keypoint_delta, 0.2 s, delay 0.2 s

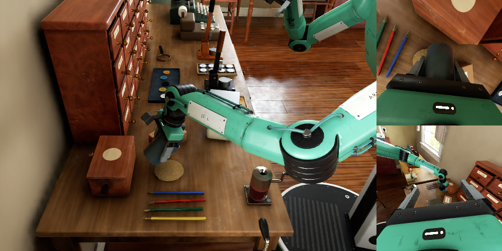R 241 268 996, -54 23 -81, -82 -37 44, 110. L -76 640 711, -32 95 3, -37 -16 92, 70. Camera 723, 1 61 79, 100 -2 0

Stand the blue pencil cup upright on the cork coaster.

R500500500 L481497484550514505566508535
